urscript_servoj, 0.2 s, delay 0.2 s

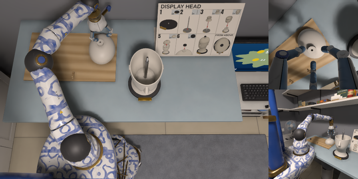R joints 150 -62 111 72 56 77 123, 645 -33 159, 5 -5 -100, -92 -39 -3, 52, tips 0 -34 147, 29 17 146, -30 17 146. Torso joints 572. Base. Camera -27 -206 1213, 33 0 -94, 1 -100 0
servoj([2.6199, -1.0770, 1.9352, 1.2580, 0.9828, 1.3490, 2.1457])
rq_move(162)
set_thumb([0.000, -0.034, 0.147])
set_index([0.029, 0.017, 0.146])
set_middle([-0.030, 0.017, 0.146])
set_torso([0.572])
set_base([0.000, 0.000, 0.0000])

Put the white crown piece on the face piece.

servoj([2.5652, -1.0972, 1.9484, 1.3440, 1.0112, 1.2837, 2.1303])
set_thumb([0.000, -0.033, 0.147])
set_middle([-0.029, 0.017, 0.146])
